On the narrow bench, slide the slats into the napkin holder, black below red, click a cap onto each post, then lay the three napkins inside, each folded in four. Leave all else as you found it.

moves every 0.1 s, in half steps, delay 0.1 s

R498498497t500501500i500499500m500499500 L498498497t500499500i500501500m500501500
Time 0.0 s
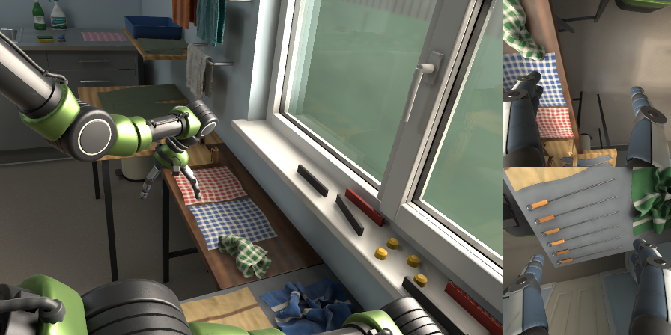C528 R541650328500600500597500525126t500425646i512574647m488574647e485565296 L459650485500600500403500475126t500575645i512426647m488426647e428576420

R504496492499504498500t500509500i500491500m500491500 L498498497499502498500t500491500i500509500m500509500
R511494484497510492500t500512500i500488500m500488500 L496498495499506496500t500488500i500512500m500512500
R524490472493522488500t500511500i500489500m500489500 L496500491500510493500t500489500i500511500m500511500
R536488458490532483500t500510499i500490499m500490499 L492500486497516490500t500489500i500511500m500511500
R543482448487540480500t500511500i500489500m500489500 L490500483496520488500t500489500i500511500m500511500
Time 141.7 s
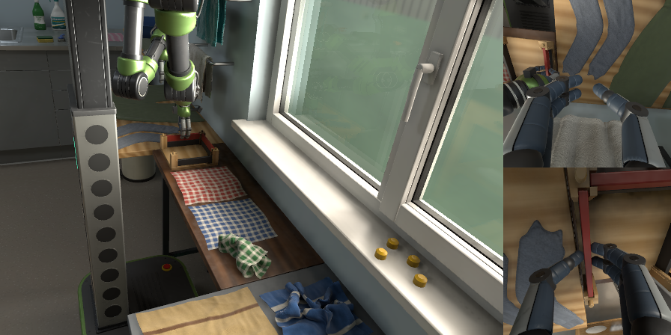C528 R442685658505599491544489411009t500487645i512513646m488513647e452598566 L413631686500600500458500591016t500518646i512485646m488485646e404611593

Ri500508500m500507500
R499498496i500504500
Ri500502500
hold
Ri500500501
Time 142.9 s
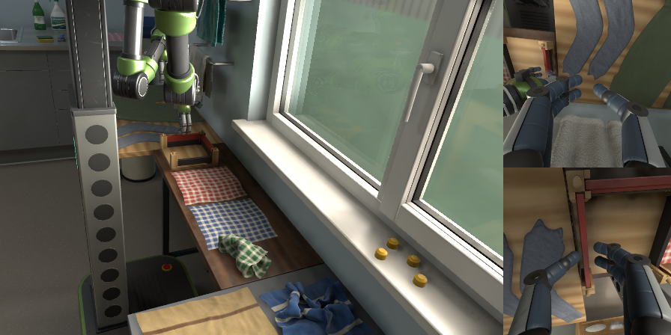C528 R442677656505599490543489410019t500481645i512518646m488518646e452600563 L413631686500600500458500591016t500518646i512485646m488485646e404611593

R540422400498518497500i500501500m500501500
R562436386498522497500t500499501i500501500m500501501
R578444384499524496500
R590448387498524494500
R597452389498524494500
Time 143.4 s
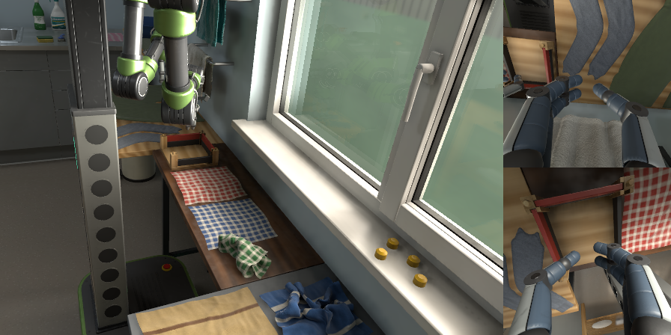C528 R452663638506599490531488406020t500481645i512518646m488518647e455609543 L413631686500600500458500591016t500518646i512485646m488485646e404611593

R602454393496522495500
R603458395496522495500
R603458395498522494500
R603460395498522494500
R602462393498522494500
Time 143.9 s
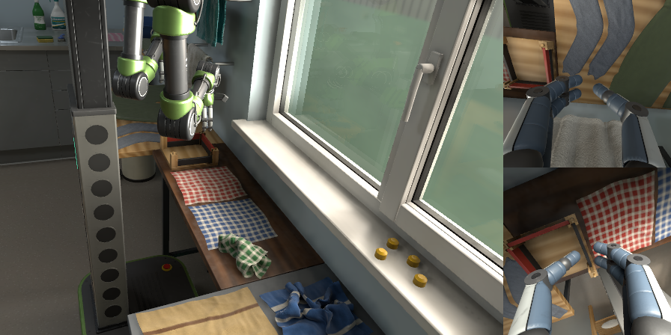C528 R472654617507599488516487402020t500481645i512518646m488518647e457613525 L413631686500600500458500591016t500518646i512485646m488485646e404611593

R602462393499522496500
R601464391499522496500
R600464390499522496500
R599466388498522494500
R597466387498522494500
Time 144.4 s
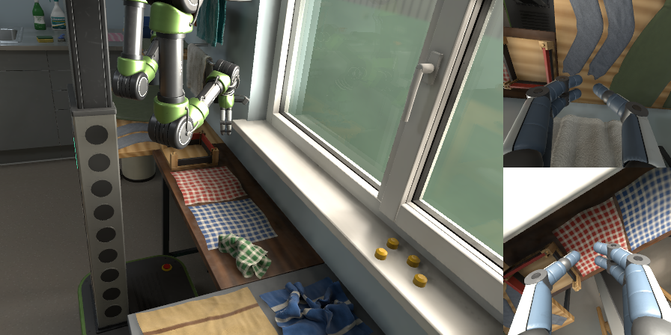C528 R493647597507599487501487401020t500481645i512518646m488518647e454613513 L413631686500600500458500591016t500518646i512485646m488485646e404611593

R595466386498522494500
R592468383500522493500
R591470381500524493500
R590472380500524493500
R589474378502524493500
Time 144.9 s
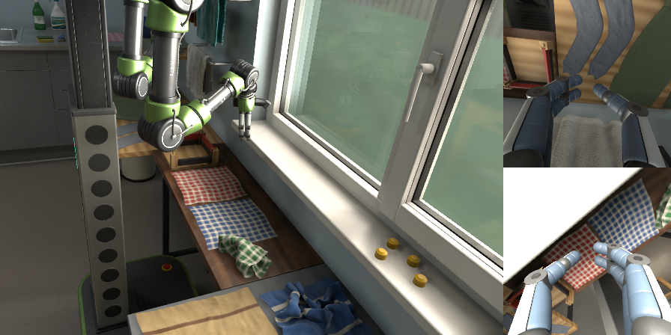C528 R511641575509599486485487402020t500481645i512518646m488518647e448613507 L413631686500600500458500591016t500518646i512485646m488485646e404611593

R587476377502524493500
R585478373502524493500
R585478373501524492500
R584480372503524490500
R579482378503524490500
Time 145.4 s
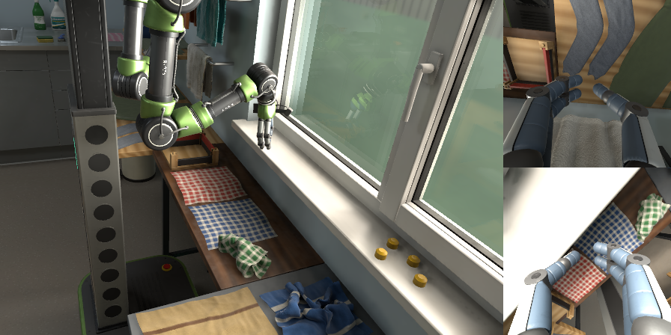C528 R529636551510599487469490405020t500481645i512518646m488518647e444613510 L413631686500600500458500591016t500518646i512485646m488485646e404611593

R557488409
R533494448501510494500
hold
hold
hold
